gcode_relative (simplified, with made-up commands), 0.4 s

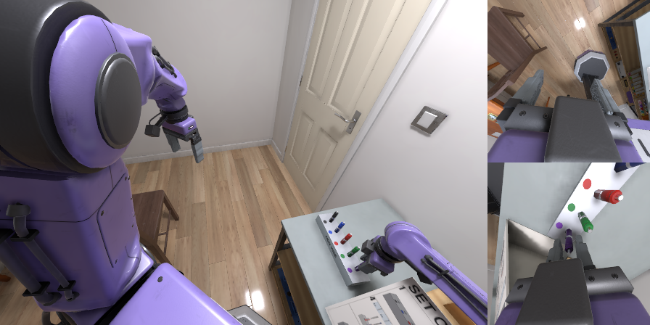R 488 -232 114, 0 0 -100, 99 -12 0, 28. L 382 411 422, 0 0 -100, 0 -100 0, 94. Base. Camera 122 42 758, 63 37 -68, 51 -86 0

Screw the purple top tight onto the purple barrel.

T1 G91 G1 X-0.2 Y0.3 Z-0.4 A0.0 B0.1 C43.6 S27.8
